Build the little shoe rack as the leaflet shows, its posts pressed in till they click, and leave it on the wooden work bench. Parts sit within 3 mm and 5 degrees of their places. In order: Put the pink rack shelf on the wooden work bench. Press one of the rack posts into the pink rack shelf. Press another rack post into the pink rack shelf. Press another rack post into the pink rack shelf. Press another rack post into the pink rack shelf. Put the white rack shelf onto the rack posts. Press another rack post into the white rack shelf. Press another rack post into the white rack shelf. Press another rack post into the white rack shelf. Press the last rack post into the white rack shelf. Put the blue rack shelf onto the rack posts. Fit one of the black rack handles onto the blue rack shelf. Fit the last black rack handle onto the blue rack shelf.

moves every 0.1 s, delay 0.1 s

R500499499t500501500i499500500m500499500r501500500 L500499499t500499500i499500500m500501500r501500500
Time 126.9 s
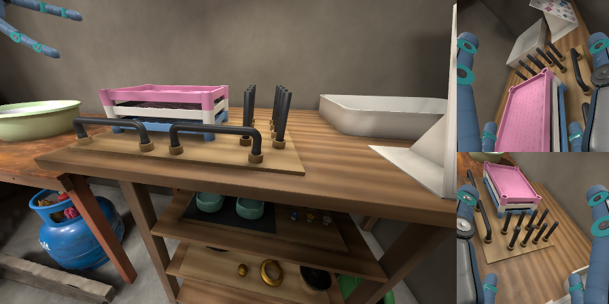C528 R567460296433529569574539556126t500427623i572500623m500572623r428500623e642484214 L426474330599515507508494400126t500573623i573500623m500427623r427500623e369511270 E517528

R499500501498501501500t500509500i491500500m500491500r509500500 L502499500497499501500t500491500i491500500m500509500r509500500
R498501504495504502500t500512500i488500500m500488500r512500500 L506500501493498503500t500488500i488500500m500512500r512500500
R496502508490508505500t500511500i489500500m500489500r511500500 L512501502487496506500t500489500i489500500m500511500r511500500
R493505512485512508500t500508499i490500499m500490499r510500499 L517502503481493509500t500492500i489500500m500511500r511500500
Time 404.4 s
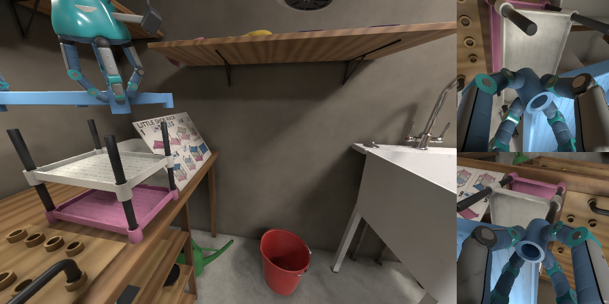C519 R451498323489595529422510438024t500481623i520500623m500518623r482500623e527458309 L380499331524587542435483574024t500519623i521500623m500482623r479500623e374460236 E479520

Ri484496493r518497491 Li483504492r519504491
Ri484496493r518497491 Li483504492r519504491
Ri484496493r518497491 Li483504492r519504491
Ri484496493r518497491 Li483504492r519504491
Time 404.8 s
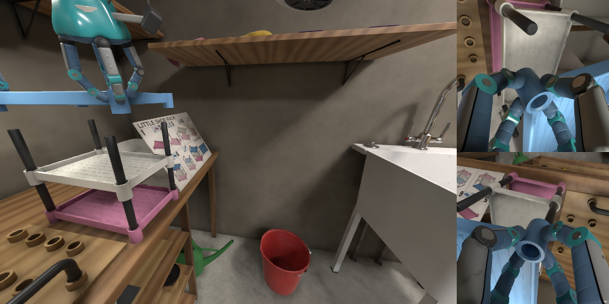C519 R451498323489595529422510438024t500481623i520500623m500518623r482500623e527458309 L380499331524587542435483574024t500519623i521500623m500482623r479500623e374460236 E479520

Ri484496493r518496491 Li483504492r519504491
Ri484496493r518496491 Li483504492r519504491
R499499499i484496493r518496491 L499499500i483504492r519504491 B500500500
R493503500501502500500i484496493r518496491 L494504506501502499500i483504492r519504491
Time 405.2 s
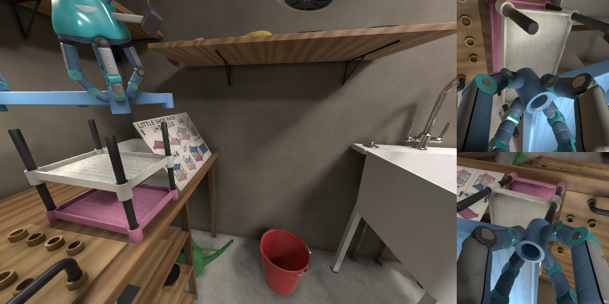C519 R451498323489595529422510438024t500481623i520500623m500518623r482500623e527459309 L380499331524587542435483574024t500519623i521500623m500482623r479500623e374460236 E479520

R487507499501504500500i484496493r518496491 L488508511501504499500i483504492r519504491
R482511500501506499500i484496493r518496490 L483512516501506499500i483504492r519504491
R480512501502507499500i484496493r518496490 L482513518502506499500i483504492r519504491
R483510500502506500500i484496493r518496490 L485511515502505500500i483504492r519504491
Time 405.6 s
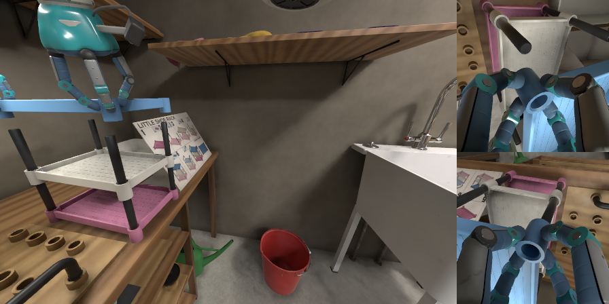C519 R444503324493595531417512445024t500481623i520500623m500518623r482500623e519460303 L374504337529586541441483579024t500519623i521500623m500482623r479500623e381465247 E479520

R489506499501504500500i484496493r518496491 L490506509501503500500i483504492r519504491
Ri484496493r518496491 L495501503i483504492r519504490
R499499499i484496493r518496491 L498499500i483504492r519504490
Ri484496493r518496490 Li483504492r519504491
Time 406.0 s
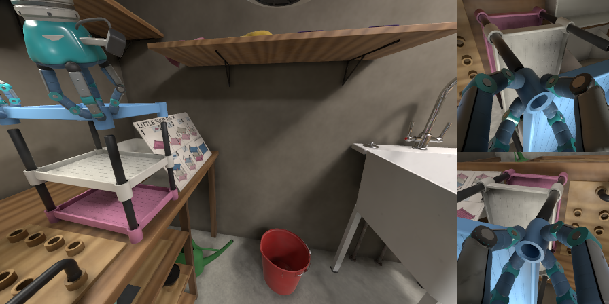C519 R440505324494595532415512448023t500481623i520500623m500518623r482500623e514461300 L371506340530586540444482581024t500519623i521500623m500482623r479500623e389466254 E479520

Ri484496493r518496490 Li483504492r519504491
Ri484496493r518496490 Li483504492r519504491
Ri484496493r518496490 Li483504492r519504491
R502500500500499501500i484496493r518496490 L501499499i483504492r519504491
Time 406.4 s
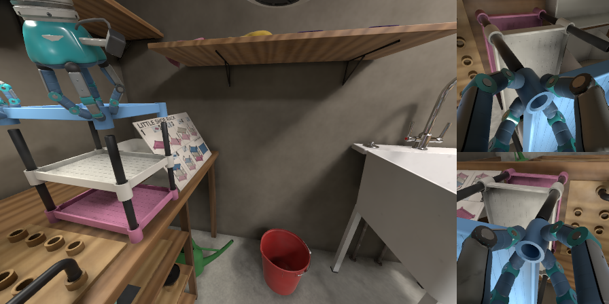C519 R440505324494595532415512448024t500481623i520500623m500518623r482500623e514461300 L371507340530586540444482581024t500519623i521500623m500482623r479500623e389466254 E479520

R503504502500499502500i484496493r518496490 L501500500500499501500i483504492r519504491
R503506502i484496493r518496491 L501502500i483504492r519504491
R502506501i484496493r518496490 L501503500501499501500i483504492r519504491
R500505499i484496493r518496490 L500504499i483504492r519504491
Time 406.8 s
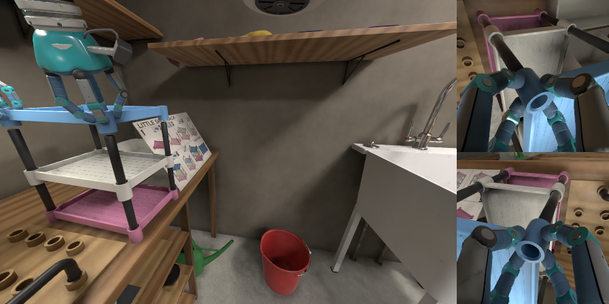C519 R441508325492595531415510448023t500481623i520500623m500518623r482500623e516463302 L372508340529587540443481580024t500519623i521500623m500482623r479500623e388467253 E479520

R500505498i484496493r518496490 L499504498i483504492r519504491
R501506499i484496493r518496490 L501506499i483504492r519504491
R502508499i484496493r518496490 L501508500i483504492r519504491
R501509499i485496493r518496491 L500508499i483504492r519504490
